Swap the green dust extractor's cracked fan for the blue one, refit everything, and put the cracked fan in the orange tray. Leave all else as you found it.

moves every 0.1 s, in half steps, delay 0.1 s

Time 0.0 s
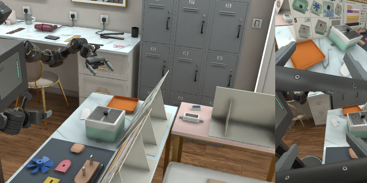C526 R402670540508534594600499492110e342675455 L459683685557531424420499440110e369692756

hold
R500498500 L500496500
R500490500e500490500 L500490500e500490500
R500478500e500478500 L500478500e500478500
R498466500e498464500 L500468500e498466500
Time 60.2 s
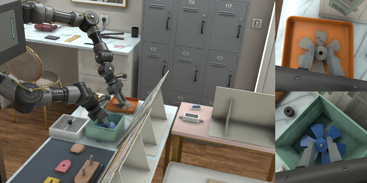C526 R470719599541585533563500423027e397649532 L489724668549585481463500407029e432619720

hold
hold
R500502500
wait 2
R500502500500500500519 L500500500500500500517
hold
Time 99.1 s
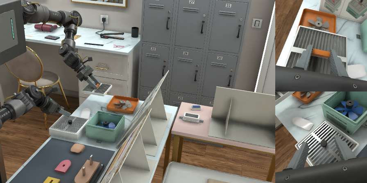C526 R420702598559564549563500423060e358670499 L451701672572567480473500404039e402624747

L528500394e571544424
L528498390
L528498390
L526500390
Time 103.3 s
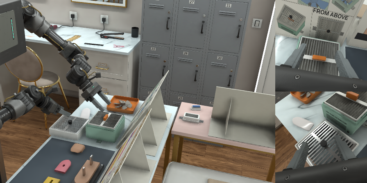C526 R420702597559564549563500423060e358671500 L470691600570567476468500405081e416667687

R524550522 L509492579500508500500e445530553
R522556520 L509498595500510500500e444522563
R515550513 L509500603500510500500e453508574
R508546505 L510498609500510498500e466488587
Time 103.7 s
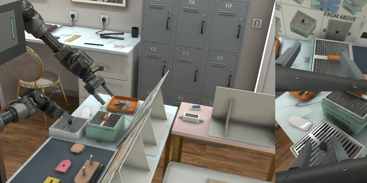C526 R424711601559564549564500423044e358673504 L472690614569567472462500407090e407671695

R502536502500500500460 L510500609500512500500e473470600
R500520500500500500460 L510502609500512500500
R500506500500500500470 L509500605500510500500
R500502500 L507500601500510500500
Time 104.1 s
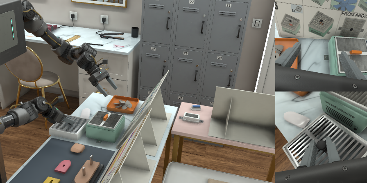C526 R425718602559564549564500423021e357675506 L474690639566567466454500411090e399664720

L508498587500510500500
L508500567500508500500
L506500545
L502500522
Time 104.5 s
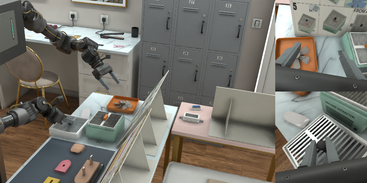C526 R425718602559564549564500423021e357675506 L475690654564567462449500414090e395657731

hold
hold
hold
L500502500
R500490500
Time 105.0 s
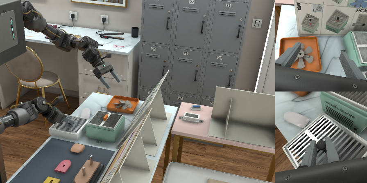C526 R425718602559564549564500423021e357675506 L476689657564567462449500414090e393656733

R500462500
R502430500
R500408500
R500406500
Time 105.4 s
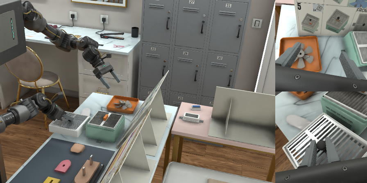C526 R425711602559564549563500423021e359673505 L476690657564567462449500414090e393656733

R504414500
R512430499
R528446499
R549464496
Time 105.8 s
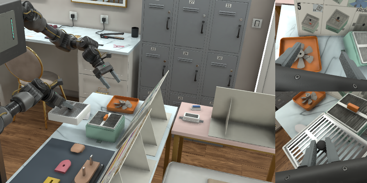C526 R426693602559564549564500423021e371665504 L476690657564567462449500414090e393656733

R569482496
R583492495
R597498493
R605496493
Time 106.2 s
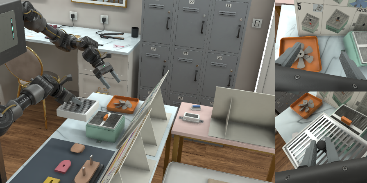C526 R438690601559565549564500423021e378660506 L476690657564567462449500414090e393656733

R607498492
R599498493 L500498500500502500500
R583498493
R565502496
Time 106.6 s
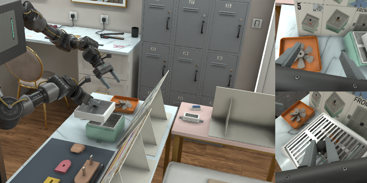C526 R462690599559565549564501423021e388653512 L476690657564567462448500414090e394656734

R545514496 L498500500
R524528496
R510536497
R502532500
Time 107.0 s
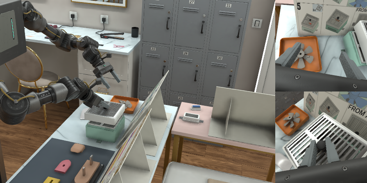C526 R470693599559564549564500423021e390652514 L476690657564567461448500414090e393656734

R498518500
R498506500
hold
hold
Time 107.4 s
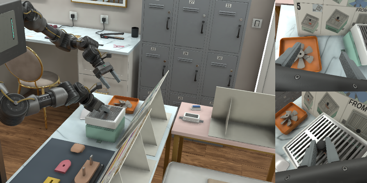C526 R470697599559564549564500423021e389654515 L476690657564567461448500414090e393656734

hold
R500502500
R500506500
R498510500
R498512500
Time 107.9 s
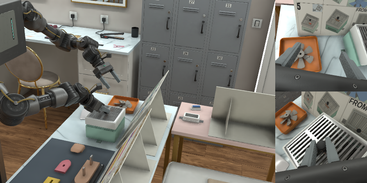C526 R470698599559564549564500423021e389654515 L476690657564567461448500414090e393656734

R500512500
R500510500
R498508500
R498506500
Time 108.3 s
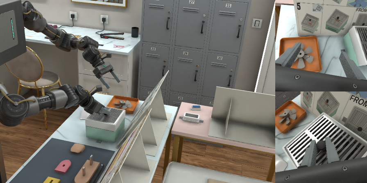C526 R470701599559564549564500423021e388655516 L476690657564567461448500414090e393656734

hold
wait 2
R500502500500500500517
hold
hold
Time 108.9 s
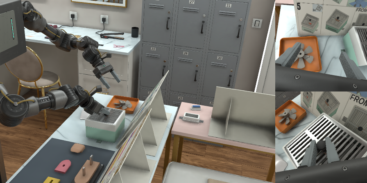C526 R470701599559564549564500423021e388655516 L476690657564567461448500414090e393656734

hold
R500500500
hold
R498492500
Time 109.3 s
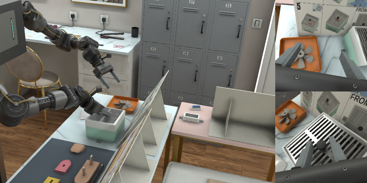C526 R470701599559564549564500423038e388655516 L476690657564567461448500414090e393656734

R498468500
R500444498
R500432498
R496434498500500500540
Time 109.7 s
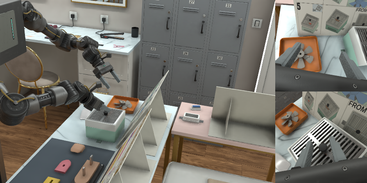C526 R470692599559564549563500423038e390652514 L476690657564567461448500414090e393656734

R487444491500500500540
R478456480500500500540
R465474469500500502540
R455486462500498502540e474506459
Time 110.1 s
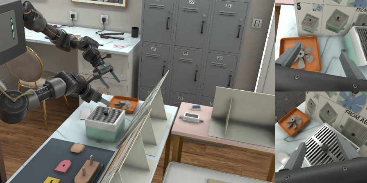C526 R466683595559564549563500423085e390648509 L476690657564567461448500414090e393656734

R446496455e462512450
R444500453500500500500
R452502457
R464502473
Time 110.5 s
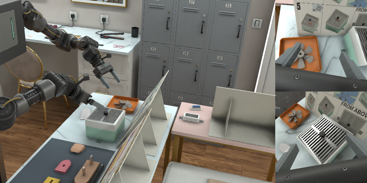C526 R455682586559564549563500423110e382651499 L476690657564567461448500415090e393656734

R481502486
hold
hold
hold
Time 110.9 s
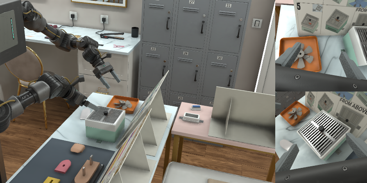C526 R453683585559564549564500423110e380651497 L476690657564567461448500414090e393656734

hold
hold
hold
hold
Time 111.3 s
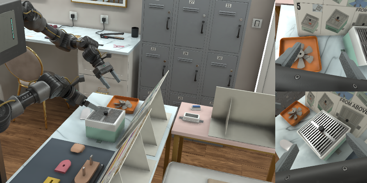C526 R453683584559564549564500423110e381651497 L476690657564567461448500414090e393656734

hold
hold
hold
hold
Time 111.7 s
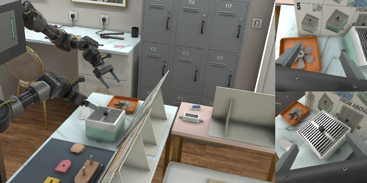C526 R453683585559565549564500423110e381651497 L476690657564567461448500414090e393656734

hold
hold
hold
hold
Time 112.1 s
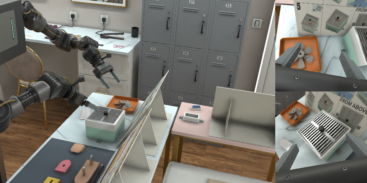C526 R453683585559564549564500423110e381651497 L476690657564567461448500414090e393656734

done
